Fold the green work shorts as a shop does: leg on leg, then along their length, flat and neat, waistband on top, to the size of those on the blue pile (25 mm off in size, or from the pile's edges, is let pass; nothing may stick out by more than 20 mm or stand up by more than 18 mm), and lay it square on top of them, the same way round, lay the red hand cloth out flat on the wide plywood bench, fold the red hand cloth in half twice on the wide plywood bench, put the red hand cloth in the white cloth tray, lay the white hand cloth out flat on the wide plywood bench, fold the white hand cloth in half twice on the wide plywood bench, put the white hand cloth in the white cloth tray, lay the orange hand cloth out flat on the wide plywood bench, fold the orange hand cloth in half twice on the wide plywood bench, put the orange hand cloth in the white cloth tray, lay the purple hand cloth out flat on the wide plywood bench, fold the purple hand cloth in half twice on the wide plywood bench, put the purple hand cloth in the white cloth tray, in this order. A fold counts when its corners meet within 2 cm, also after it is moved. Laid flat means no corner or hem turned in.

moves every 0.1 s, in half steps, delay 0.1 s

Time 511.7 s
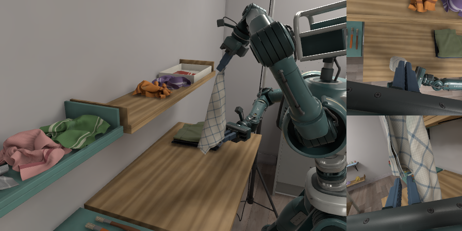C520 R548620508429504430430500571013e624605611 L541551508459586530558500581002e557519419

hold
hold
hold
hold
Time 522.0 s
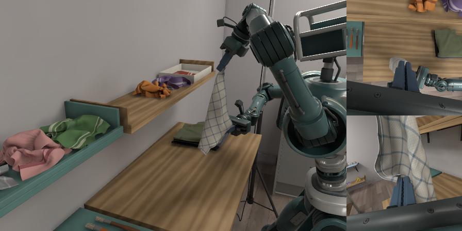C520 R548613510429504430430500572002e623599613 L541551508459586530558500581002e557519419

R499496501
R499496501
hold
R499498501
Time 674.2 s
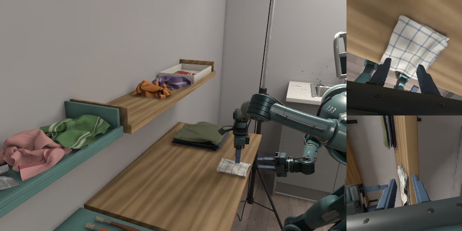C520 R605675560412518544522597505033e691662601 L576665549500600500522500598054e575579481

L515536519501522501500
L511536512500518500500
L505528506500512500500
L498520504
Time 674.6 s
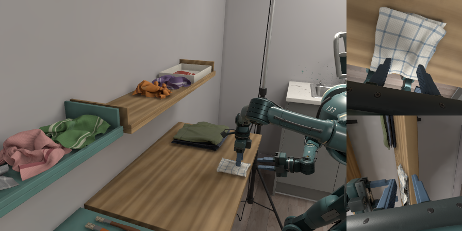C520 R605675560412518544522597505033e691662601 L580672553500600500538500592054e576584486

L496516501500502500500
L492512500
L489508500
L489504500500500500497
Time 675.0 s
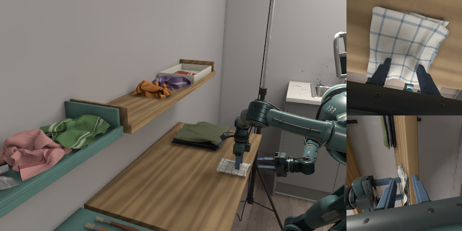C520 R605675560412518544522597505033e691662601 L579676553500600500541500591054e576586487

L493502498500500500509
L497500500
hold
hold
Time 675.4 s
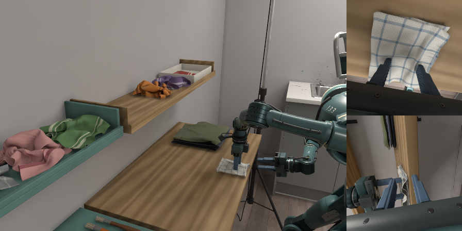C520 R605675560412518544522597505033e691662601 L577676553500600500541500591053e576587487

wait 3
L500502500
L500504500
L500504500
L500504500
L500504500
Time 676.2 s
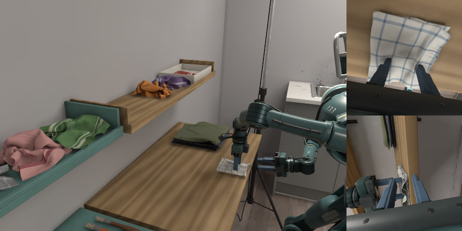C520 R605675560412518544522597505033e691662601 L577677553500600500541500591053e576587487

hold
L500502500
L501504499
L503504497
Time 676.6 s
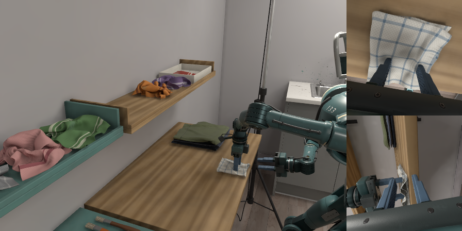C520 R605675560412518544522597505033e691662601 L577677553500600500541500591053e576588487

L506502497
L506502497
L506502497
L506502497
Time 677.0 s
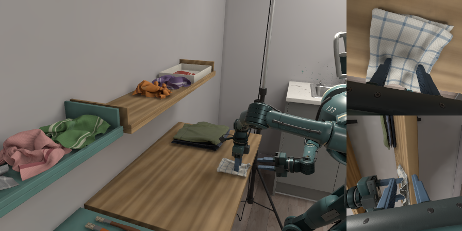C520 R605675560412518544522597505033e691662601 L578678553500600500541500591053e576588487

L506504497
hold
hold
hold
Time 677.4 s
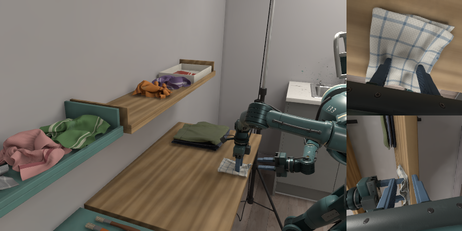C520 R605675560412518544522597505033e691662601 L579678552500600500541500591053e576588487

L503502497
L507502496
L510502496
L510502496
L510502496
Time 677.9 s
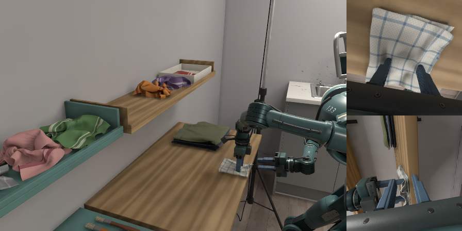C520 R605675560412518544522597505033e691662601 L580678552500600500541500591053e576587486

L510502496
L511502495
L509502495
L509502495
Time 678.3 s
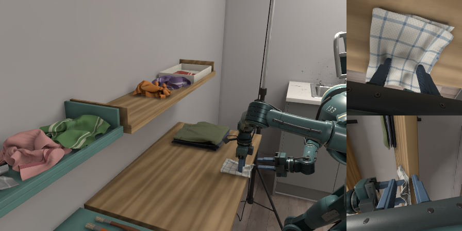C520 R605675560412518544522597505033e691662601 L583678551500600500541500591053e576587486

L509502495
L507502496
hold
L501502499500500500500
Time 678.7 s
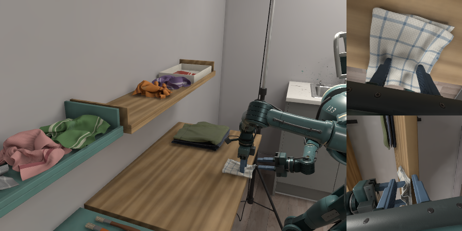C520 R605675560412518544522597505033e691662601 L584678550500600500541500591053e575586486

hold
hold
L500496500
L500492500
L500484500
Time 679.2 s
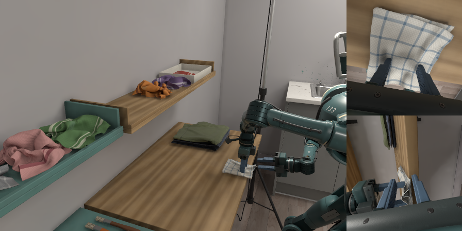C520 R605675560412518544522597505033e691662601 L584678550500600500541500591053e575586485

L500474500
L500468500
L500468500500500500497
L496466493501504504497
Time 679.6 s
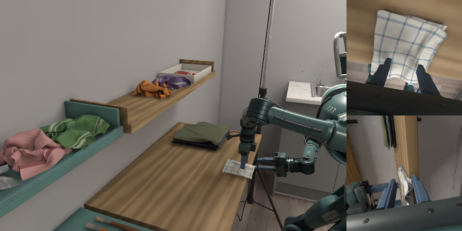C520 R605675560412518544522597505033e691662601 L585672550500600500541500591052e575583484

L492466483504506507500
L487464466505508509500
L481462447505510511497
L475462430505510511500
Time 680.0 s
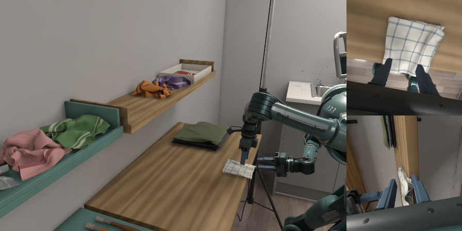C520 R605675560412518544522597505033e691662601 L582664544494600503545500589047e575576478

L473462418504510510500
L472464414504510510500
L472466414505510511496e508470397
L473468416507510510500e516474400
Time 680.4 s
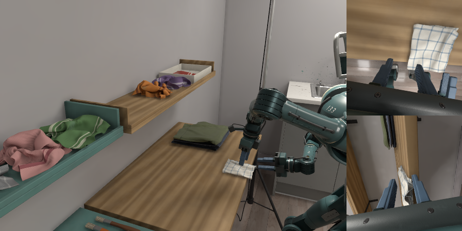C520 R605675560412518544522597505033e691662601 L576656526486599509552500585043e574568459

R500500500 L477470423505510509500e517488399
L478470427505510509500e516514392
L480472429507510510495e521530387
L481474427507510510500e528542386
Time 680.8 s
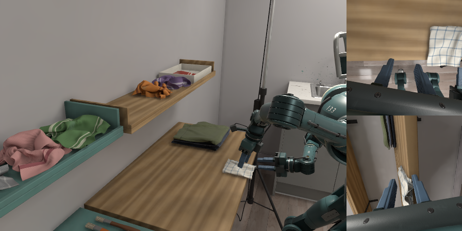C520 R605675560412518544522597505033e691662601 L571649509480597515559499581039e577566435

L483474429507510510500e539544390
L483476429507510510500e549548397
L484476427507508510496e557560397
L485478429507508510500
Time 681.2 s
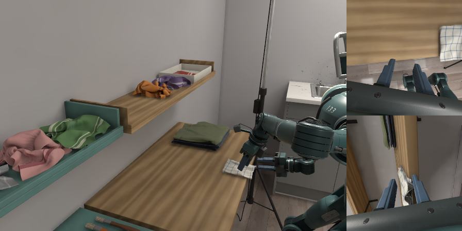C520 R605675560412518544522597505033e691662601 L568643493474594523565500576034e586576410

L487482433507508510500
L489486450504506507500
L493492469503504503500
L496496487501502501500
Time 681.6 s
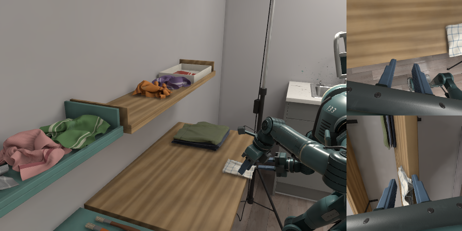C520 R605675560412518544522597505033e691662601 L565640480470591529569500572034e600588393

hold
hold
hold
L502504511499498499497
L505510528497496497495
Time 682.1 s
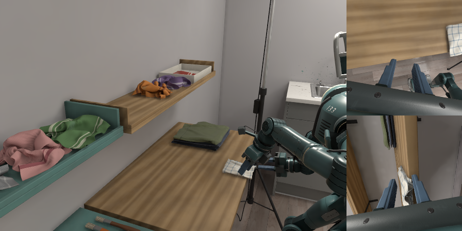C520 R605675560412518544522597505033e691662601 L565639479469591529570500572034e602590391

L508516553496492493500
L510520573493490490497e425440584
L513524581492490488500e425438601
L513526584492488488497
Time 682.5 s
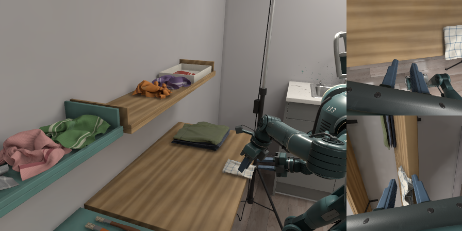C520 R605675560412518544522597505033e691662601 L567643490472593524566500575026e590581403

L511528582492488488500
L510530581493488490496
L510530578493488490500
L509528577492488488497
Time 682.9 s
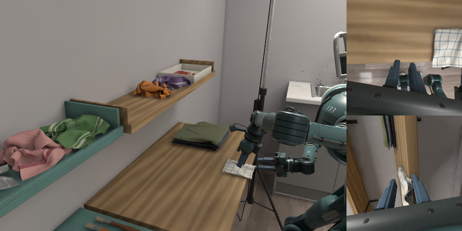C520 R605675560412518544522597505033e691662601 L569649508479596516558500581019e577574428

L505530575492488488500e478504600
L505532575495488489497e486510596
L506532574495490489500
L505532578495492489497
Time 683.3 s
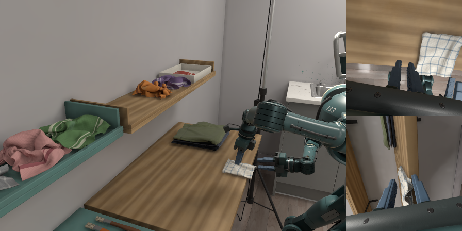C520 R605675560412518544522597505033e691662601 L570656525486599508550500587013e571575451

L502534581496492490500
L500536579495492491500
L499536569495492491500
L498536557496494490500
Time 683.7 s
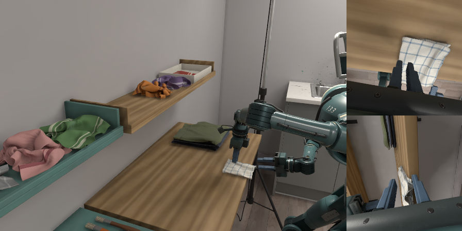C520 R605675560412518544522597505033e691662601 L571663543494600502544500590010e571583471

L496536531497496491500
L497536511499498496503
L497534500
L496528496501498501495
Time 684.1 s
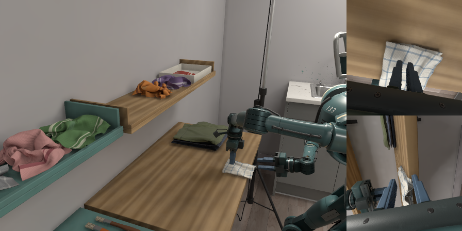C520 R605675560412518544522597505033e691662601 L570672551500600499541500591013e573591481

L493520493
L492512491500500500500
L489506488
L488504487
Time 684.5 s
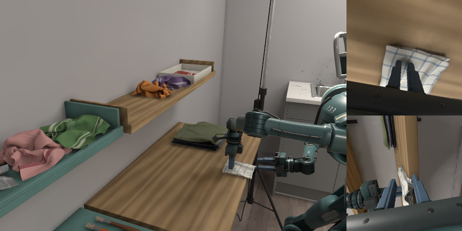C520 R605675560412518544522597505033e691662601 L569676549500600500541500591013e572593480

L488504487
L488504487500500500497
L486502485
L486500485500500500508
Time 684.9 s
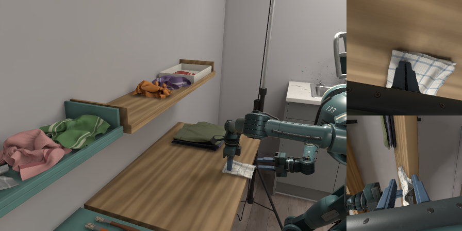C520 R605675560412518544522597505033e691662601 L566677546500600500541500591000e572593477

L489500485
L492498488
L493488493
L496478496
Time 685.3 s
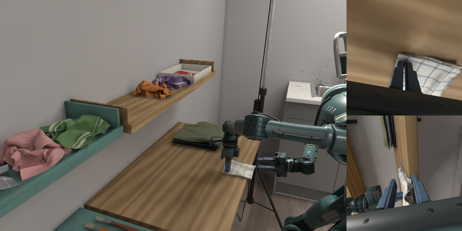C520 R605675560412518544522597505033e691662601 L564677543500600500541500591006e571593475

L500466497500500500497
L500458497
L497458494501502501505
L496462487503504506500
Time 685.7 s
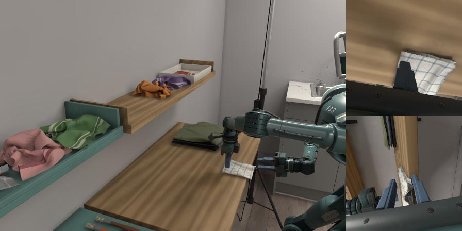C520 R605675560412518544522597505033e691662601 L564670542500600500541500591000e571589472

L497466467503506509500e498462460
L495468447505508511500
L495468431505508511500
L497472423505506509500
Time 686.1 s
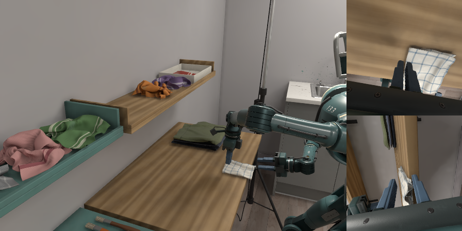C520 R605675560412518544522597505033e691662601 L563662536494600503545500589005e570582463

L498480439504504507500
L497486459501504504500
L498494480
hold
